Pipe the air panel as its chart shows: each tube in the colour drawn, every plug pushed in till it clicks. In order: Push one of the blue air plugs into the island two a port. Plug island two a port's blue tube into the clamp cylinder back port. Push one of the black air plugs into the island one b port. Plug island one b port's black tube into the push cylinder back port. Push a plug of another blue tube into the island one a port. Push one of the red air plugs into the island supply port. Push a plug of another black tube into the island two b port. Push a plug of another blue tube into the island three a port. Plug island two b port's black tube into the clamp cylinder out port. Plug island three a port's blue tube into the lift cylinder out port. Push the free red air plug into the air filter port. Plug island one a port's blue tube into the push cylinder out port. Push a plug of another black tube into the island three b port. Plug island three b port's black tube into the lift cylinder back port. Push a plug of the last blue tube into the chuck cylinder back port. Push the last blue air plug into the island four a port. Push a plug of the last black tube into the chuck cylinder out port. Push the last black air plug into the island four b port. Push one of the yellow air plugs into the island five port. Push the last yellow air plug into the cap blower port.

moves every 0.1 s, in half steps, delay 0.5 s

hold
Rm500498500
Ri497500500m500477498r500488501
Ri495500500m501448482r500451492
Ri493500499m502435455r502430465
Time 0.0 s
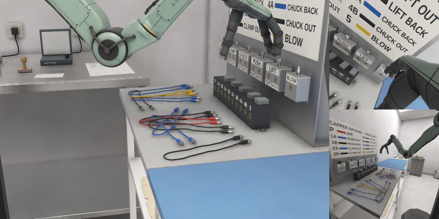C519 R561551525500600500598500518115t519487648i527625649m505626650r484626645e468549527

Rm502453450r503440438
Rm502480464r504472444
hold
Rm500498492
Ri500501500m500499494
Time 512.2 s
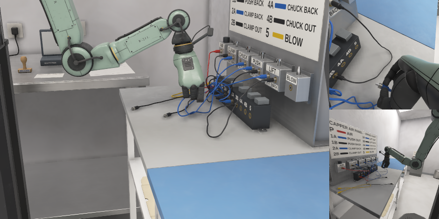C519 R532600572513586549511548413000t522543627i525567630m508554576r486552568e435565569

R549524510
R538520508
R528514506
R515508503
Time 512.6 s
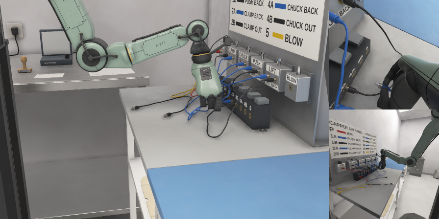C519 R547608573513586549510548413000t522543627i525567630m508554576r486552568e446562570

Ri504482489
Rt503515492i503485492m500500499r500500499
Rt502511494i502489494m500501498r500501498
Rt502508496i502492496
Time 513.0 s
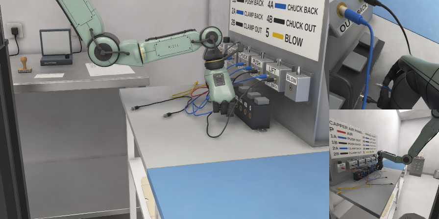C519 R557613574514586549510548413000t522543627i525567630m508554576r486552568e455558570

R501500502m501500500
Rm500499501r500499501
hold
hold
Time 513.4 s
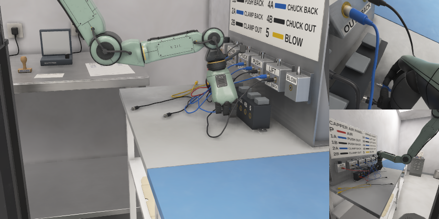C519 R558614575514586548510547413000t522543628i525567630m508554575r486552567e457557571

R502498499
R506496501499500506500
R510496500499500508500
R513496500499500508500
R511498501501500507500
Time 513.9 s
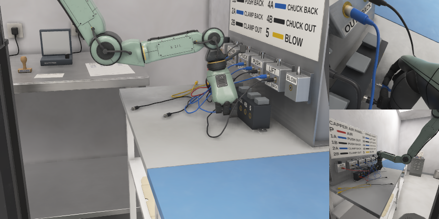C519 R558614575514586548510547413000t523543628i526567630m508554575r486552567e457557571

R513496503501500504500
R510498502
R508498501
R508498501t502511495i501489494m500500501
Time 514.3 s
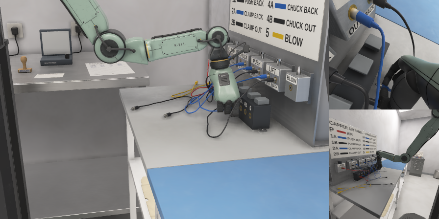C519 R560613575511587548508547412000t523543628i526567630m508554575r486552567e460555571

R507498502t502513494i501487493
Rt503516492i503486491
Rt503518491i503484490
Rt504519489i504482488
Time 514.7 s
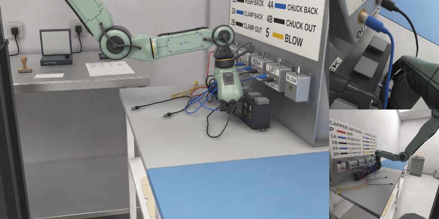C519 R562613575508587548507548413000t523543628i526567630m508554575r486552567e465552571

Rt504520489i504481488
R506500501
hold
R510500502
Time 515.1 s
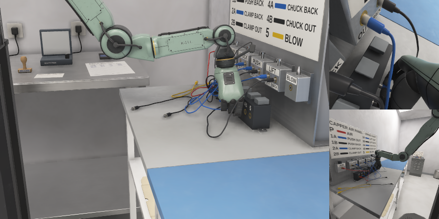C519 R562613575508587548507548413000t522543628i525567630m508554576r486552567e466552571

R514500502
R517500502
R521500504
R522498505
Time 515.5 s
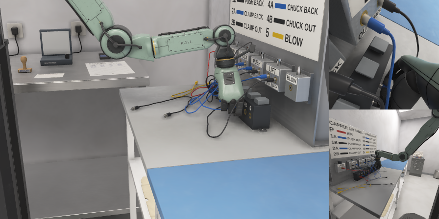C519 R562613575508587548507548413000t522544628i525567630m508554576r486552567e466552571

R523496507
R522498505
R525498506
R525498506
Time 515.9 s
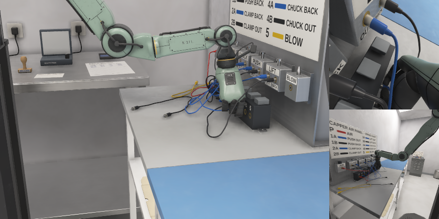C519 R563613575508587548506548413000t521544627i525567630m508554576r486552567e467551571

hold
hold
hold
R513498503
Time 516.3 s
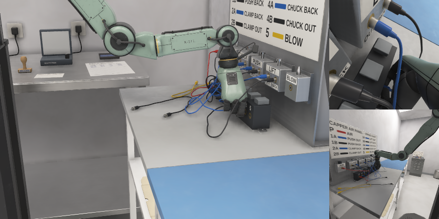C519 R565613575508587548506548412000t519544627i525567630m508554576r486552567e469550571

R506498501t505515492i503485491
R504498502t502505498i501494498
Rt499500500i501500500
Rt500499500i500501500
hold
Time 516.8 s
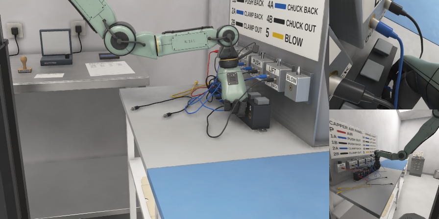C519 R565613576508587548506548412000t518544627i525567630m508554576r486552567e469550571

Rt501499499i500500499
Rt500497499i500502499
Rt501494501i499506500m500499504r500499504
Rt503494502i499507500m500498508r501497507
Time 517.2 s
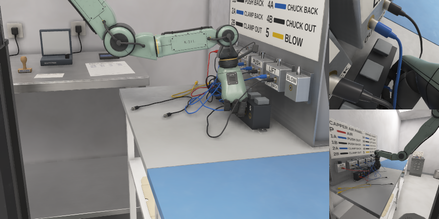C519 R565613575508587548506548412000t518543627i525568631m508554576r486552567e468550571

Rt503497502i499504501m500498509r501497508
Rt503500501m500500508r501498508
Rm500500506
hold
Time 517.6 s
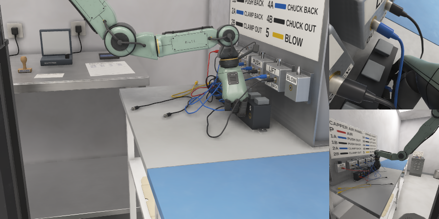C519 R566613576508587548507548413001t518542627i525570630m508554576r486552567e469550571

Rm500500502r500500502
hold
R499498498t500498500i500501500
R493484498
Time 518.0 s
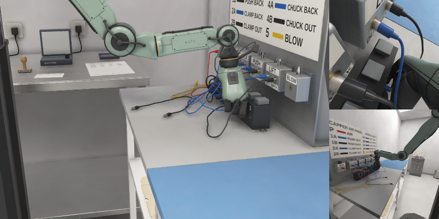C519 R566613576508587548507548413008t521537629i524576631m508552585r487548576e469550571

R482472497497496500500
R461470493493490498500
R442476488492486496500
R425484483491482495500
R418490481489478493500
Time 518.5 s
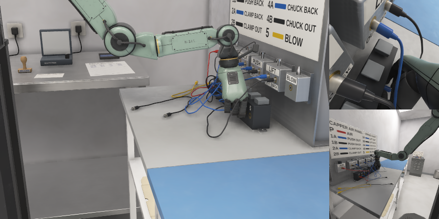C519 R565612576508587548507548413009t522537629i524577631m508552589r487548580e468550571

R422494483489480493500
R433496484492482493500
R460500491495490497500
hold
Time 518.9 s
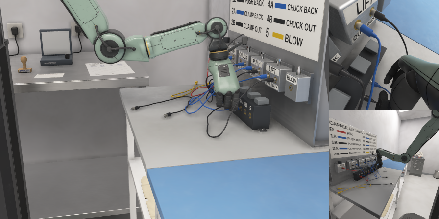C519 R556606573507589544515543411010t522535629i524577631m508552589r487548580e460555571

hold
hold
hold
hold
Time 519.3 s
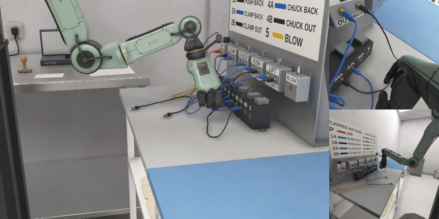C519 R540605569506592539530536411010t522535629i524577631m508552589r487548580e441563570

R498494501
R500482500e497484500
R500468500e497466500
R500456500e500458500
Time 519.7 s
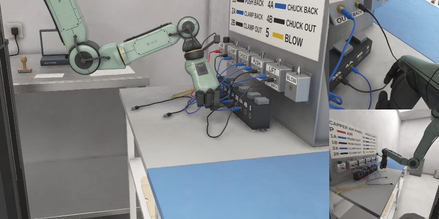C519 R540605569506592538530535411010t522535629i524577631m508552589r487548580e440564570

R500450500e503458500
R500452500e502458499
R500458500e500458500
R500466500e497460500
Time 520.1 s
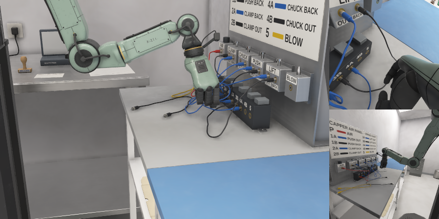C519 R540602569506592538530535411010t522535629i524577631m508552589r487548580e440563570

R500478500e496466501
R500492500
hold
hold
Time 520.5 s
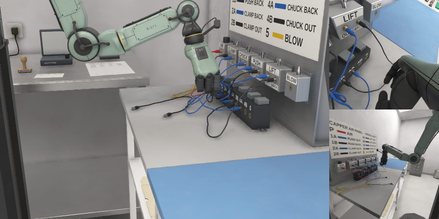C519 R539591569506592538530535411010t522535629i524577631m508552589r487548580e440553570

hold
hold
R488498504499480498500
R475498507497460500500
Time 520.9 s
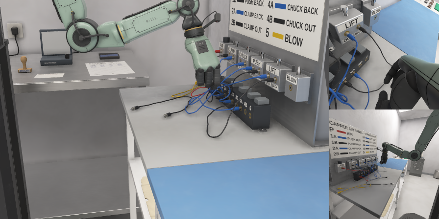C519 R539588569506592538530535411010t522535629i524577631m508552589r487548580e440546570

R469500509494444499500
R469498512494430499500
R467500514496424498500
R469500515495424497500
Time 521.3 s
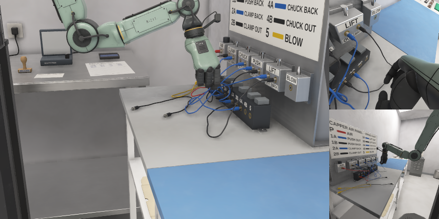C519 R539587569505592538532535412010t522535629i524577631m508552589r487548580e440547570

R470500514496424495500
R469500515496424495500
R468500518496424495500
R465504520496424495500
